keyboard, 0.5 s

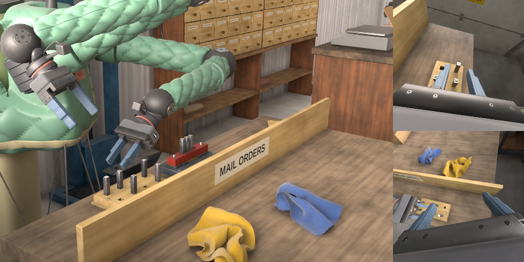R -253 370 1185, 65 74 -17, -21 -3 -98, 110. L -199 546 1347, -48 58 -66, -81 -1 59, 40. Base. Camera 653, 1 32 95, 100 -2 0

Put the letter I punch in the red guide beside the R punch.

R> w1 L> a10 f3 s13
